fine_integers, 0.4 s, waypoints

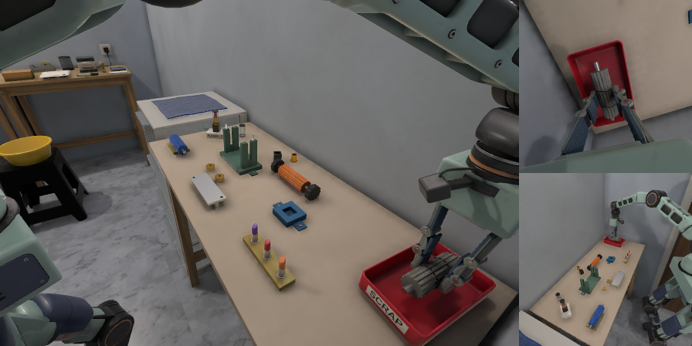R 457 -518 60, 0 0 -100, 45 89 0, 32. Base. Camera 94 -440 388, 68 50 -54, 60 -80 1
45741,-51775,6017,7273,30522,44,3205,0,0,0

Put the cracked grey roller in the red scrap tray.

45705,-51757,3298,7267,30518,23,2240,6,11,0
